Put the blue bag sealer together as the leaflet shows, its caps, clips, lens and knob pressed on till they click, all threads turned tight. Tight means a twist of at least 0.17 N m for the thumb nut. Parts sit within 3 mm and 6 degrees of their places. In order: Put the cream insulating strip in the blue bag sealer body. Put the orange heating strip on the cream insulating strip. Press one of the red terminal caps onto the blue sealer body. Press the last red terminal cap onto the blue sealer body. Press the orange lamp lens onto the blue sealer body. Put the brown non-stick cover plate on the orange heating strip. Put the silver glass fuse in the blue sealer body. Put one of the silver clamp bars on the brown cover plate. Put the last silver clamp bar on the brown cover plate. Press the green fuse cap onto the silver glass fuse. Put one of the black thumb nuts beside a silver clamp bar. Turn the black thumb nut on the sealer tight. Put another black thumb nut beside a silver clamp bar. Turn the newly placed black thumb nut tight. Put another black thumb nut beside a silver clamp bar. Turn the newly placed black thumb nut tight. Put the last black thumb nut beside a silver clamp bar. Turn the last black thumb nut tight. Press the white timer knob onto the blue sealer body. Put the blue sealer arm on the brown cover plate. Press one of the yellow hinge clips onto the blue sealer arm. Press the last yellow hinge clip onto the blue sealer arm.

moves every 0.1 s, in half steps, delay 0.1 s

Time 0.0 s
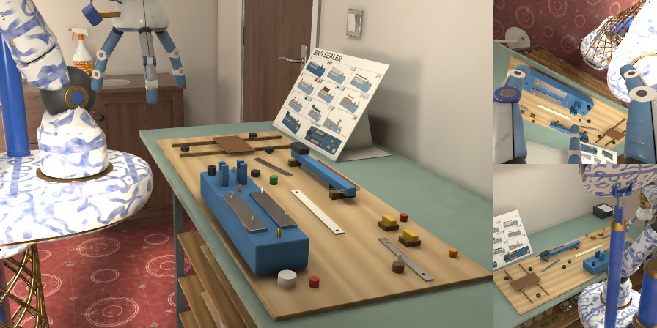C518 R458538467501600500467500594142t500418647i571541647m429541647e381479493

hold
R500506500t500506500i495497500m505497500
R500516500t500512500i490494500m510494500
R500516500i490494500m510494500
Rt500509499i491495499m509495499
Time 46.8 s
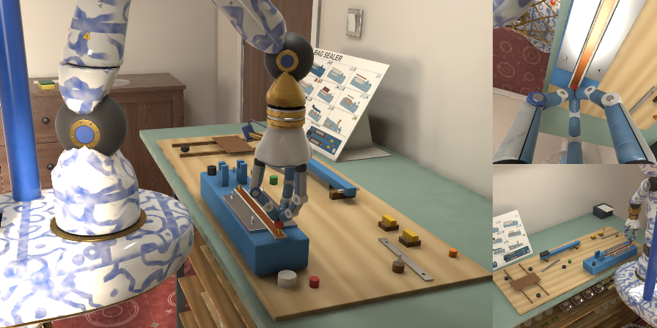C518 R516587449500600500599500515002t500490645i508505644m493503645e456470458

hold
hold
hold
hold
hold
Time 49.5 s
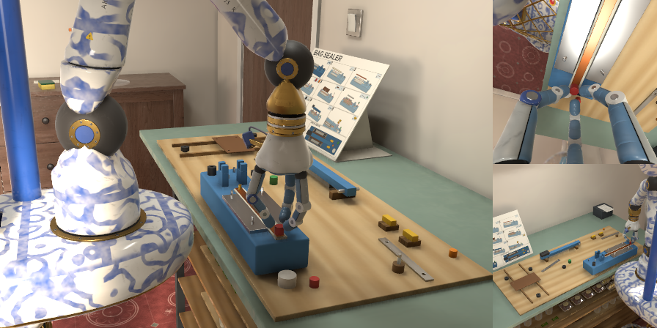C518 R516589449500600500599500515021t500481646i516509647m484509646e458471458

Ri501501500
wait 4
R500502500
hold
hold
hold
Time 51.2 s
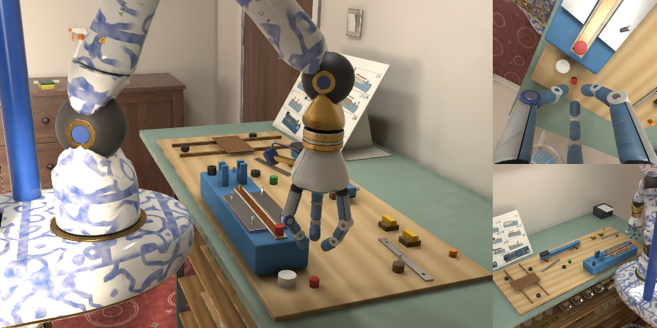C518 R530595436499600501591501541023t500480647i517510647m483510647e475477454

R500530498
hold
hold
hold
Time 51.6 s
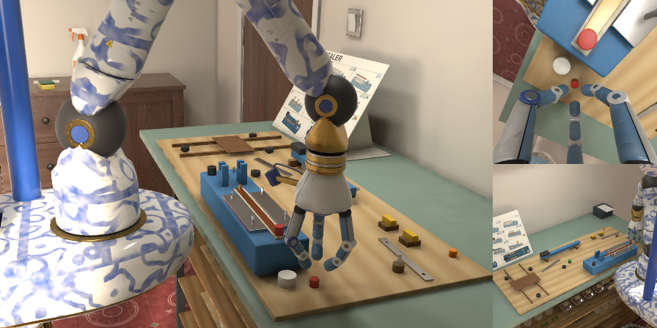C518 R530599436500600500591500541023t500480647i517510647m483510647e477478454

hold
R500512500
R498524500
R498532500
R498532500t500503500i498498500m502499500
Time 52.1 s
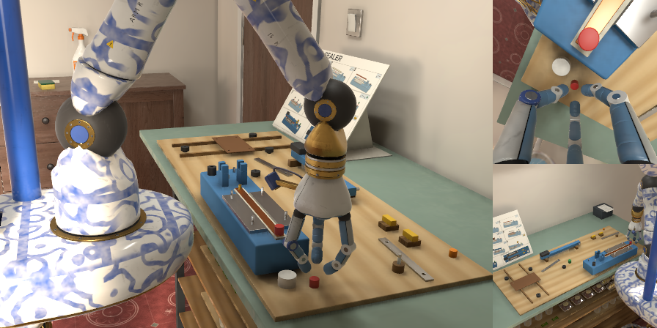C518 R530602436500600500591500541023t500480647i517510647m483510647e480479453

R500526500t500505500i496497500m504498500
R500518500t500505500
R500510500t500505500i495498500m504497500
Rt500505500i495498500m504497500
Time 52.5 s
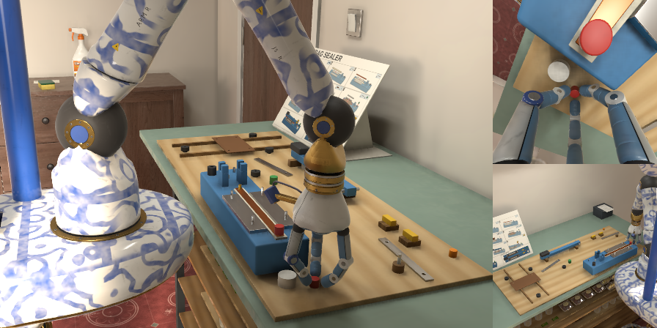C518 R530607436499600500591500541015t500485647i514508647m486508647e483481453

Rt500501500i498499500m504497500
Rt500503499i496497498m504498498
Rt500507496i491494494m509495494
Rt500511494i486492491m514493491
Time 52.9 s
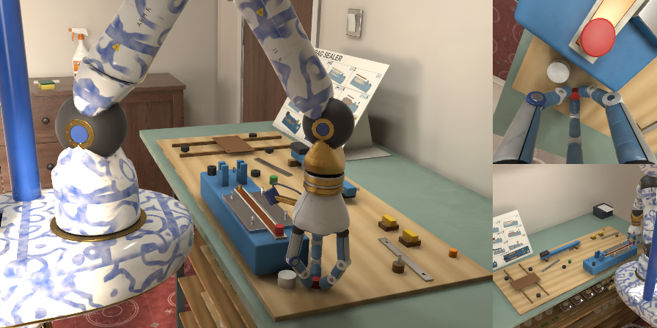C518 R530607436500600500591500541012t500486647i512507647m487507647e483481453

Rt500511494m513493492
hold
hold
R500484500
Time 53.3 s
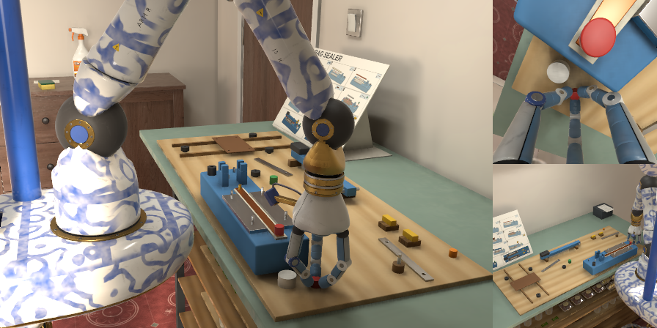C518 R530607436500600500591500541010t500487646i511507646m488507646e483481453

R500466500
R498440502
R495420509500502500500
R489402526500508500500
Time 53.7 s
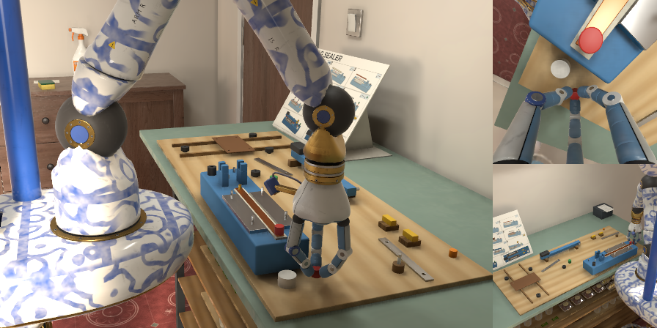C518 R530599436500600500591500541010t500487646i511507646m488507646e474477454

R480396547500514500500
R468416573498520500500
R455444597500526502500
R447472612500530502500
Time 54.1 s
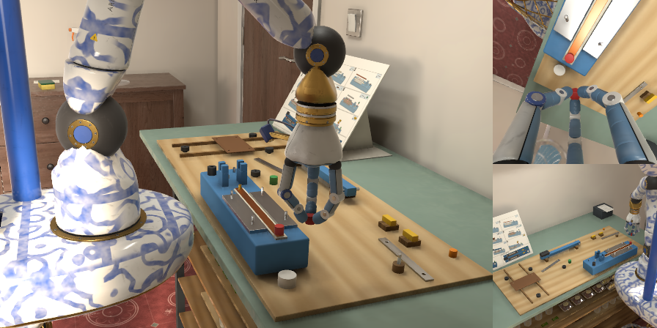C518 R525580448501600499595499531010t500487646i511507646m488507646e456471459

R444490619500534502500
R442498619500534502500
R440500619502534502500
R438504618502532502500
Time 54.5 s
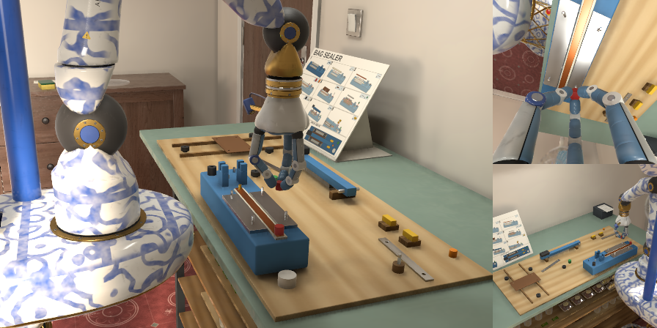C518 R513578472500600499600500508010t500487646i511507646m488507646e446469460

R439512613502532502500
R445522600502528502500
R453530581502524502500
R469534553502516500500
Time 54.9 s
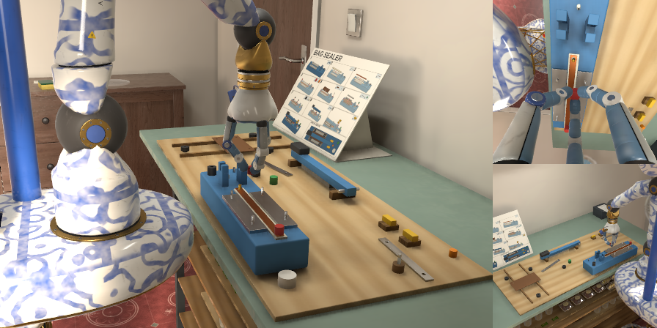C518 R502581494500600499599500486010t500487646i511507646m488507646e446469463

R484534529502508500500
R493522511
hold
Ri488491492
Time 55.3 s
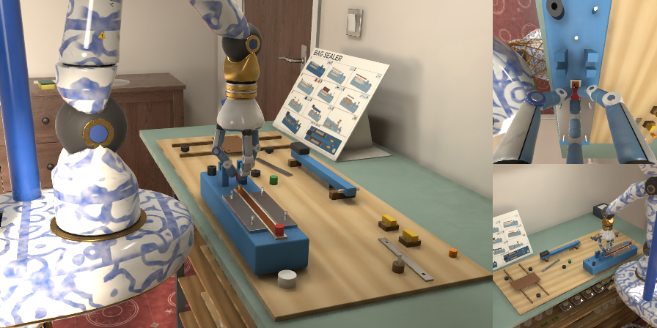C518 R499586499500600500598500481010t500487646i511507646m488507646e449469465

hold
hold
R500508502
R501516504
